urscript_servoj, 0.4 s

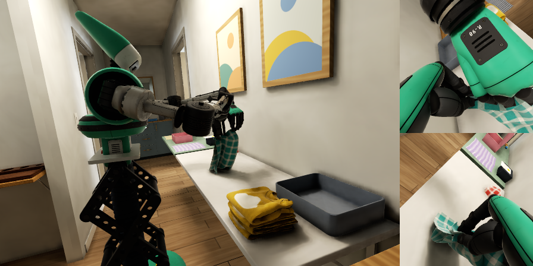R joints 69 31 -65 92 92 -72 -39, 463 -1 216, 1 -1 -100, -3 100 -1, 0, tips 15 36 124, 21 51 126, 9 51 127, -13 47 122, -27 49 109. L joints 82 20 -74 65 102 -71 -47, 556 -7 247, 0 0 -100, -6 100 0, 0, tips 16 -42 125, 22 -53 126, 4 -48 125, -12 -47 122, -27 -49 110. Torso joints 328. Base. Camera 102 -948 408, 27 95 -16, 95 -29 -9
servoj([1.2018, 0.5468, -1.1404, 1.6119, 1.6025, -1.2653, -0.6760]) # right
rq_move(255) # right
set_thumb([0.015, 0.036, 0.124]) # right
set_index([0.021, 0.051, 0.126]) # right
set_middle([0.009, 0.051, 0.127]) # right
set_ring([-0.013, 0.047, 0.122]) # right
set_little([-0.027, 0.049, 0.109]) # right
servoj([1.4382, 0.3559, -1.2835, 1.1345, 1.7813, -1.2406, -0.8246]) # left
rq_move(255) # left
set_thumb([0.016, -0.042, 0.125]) # left
set_index([0.022, -0.053, 0.126]) # left
set_middle([0.004, -0.048, 0.125]) # left
set_ring([-0.012, -0.047, 0.122]) # left
set_little([-0.027, -0.049, 0.110]) # left
set_torso([0.328])
set_base([0.000, 0.000, 0.0000])

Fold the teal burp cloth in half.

servoj([1.1474, 0.6368, -1.1194, 1.6370, 1.6247, -1.2623, -0.7549]) # right
set_thumb([0.020, 0.076, 0.103]) # right
set_index([0.019, 0.028, 0.115]) # right
set_middle([0.005, 0.038, 0.119]) # right
set_ring([-0.013, 0.048, 0.122]) # right
servoj([1.4166, 0.2483, -1.2974, 1.0564, 1.7411, -1.1947, -0.8129]) # left
set_thumb([0.021, -0.081, 0.103]) # left
set_index([0.019, -0.028, 0.114]) # left
set_middle([0.005, -0.037, 0.119]) # left
set_ring([-0.012, -0.048, 0.122]) # left
set_base([0.000, 0.000, 0.0001])
